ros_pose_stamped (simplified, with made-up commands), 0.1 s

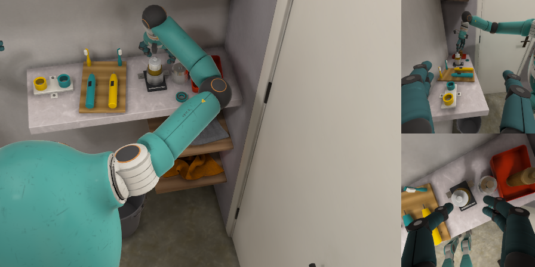R 606 -284 145, 30 -6 -95, -21 -98 -1, 55, tips 0 -37 146, 12 36 147, -12 35 147. L 481 208 215, 10 -99 -7, -99 -9 -6, 126, tips 0 75 145, 12 -74 147, -12 -74 147. Base. Camera -618 -320 1357, 60 -6 -80, -2 -100 6
right_pose: {position: {x: 0.6061, y: -0.2836, z: 0.1454}, orientation: {x: 0.983, y: -0.107, z: 0.152, w: 0.012}}
right_gripper: {position: 0.0547}
right_thumb: {thumb_x: 0.0000, thumb_y: -0.0365, thumb_z: 0.1459}
right_index: {index_x: 0.0115, index_y: 0.0355, index_z: 0.1468}
right_middle: {middle_x: -0.0115, middle_y: 0.0350, middle_z: 0.1469}
left_pose: {position: {x: 0.4807, y: 0.2084, z: 0.2148}, orientation: {x: 0.527, y: -0.507, z: 0.518, w: 0.444}}
left_gripper: {position: 0.1261}
left_thumb: {thumb_x: 0.0000, thumb_y: 0.0751, thumb_z: 0.1454}
left_index: {index_x: 0.0115, index_y: -0.0741, index_z: 0.1465}
left_middle: {middle_x: -0.0115, middle_y: -0.0741, middle_z: 0.1465}
base: {forward: 0.0000, left: 0.0000, turn_left: 0.000}

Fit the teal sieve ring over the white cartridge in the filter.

right_pose: {position: {x: 0.5814, y: -0.3155, z: 0.1256}, orientation: {x: 0.983, y: -0.149, z: 0.106, w: 0.010}}
right_gripper: {position: 0.0557}
right_thumb: {thumb_x: 0.0000, thumb_y: -0.0373, thumb_z: 0.1460}
right_index: {index_x: 0.0115, index_y: 0.0364, index_z: 0.1468}
right_middle: {middle_x: -0.0115, middle_y: 0.0358, middle_z: 0.1469}
left_pose: {position: {x: 0.4807, y: 0.2080, z: 0.2146}, orientation: {x: 0.527, y: -0.507, z: 0.518, w: 0.444}}
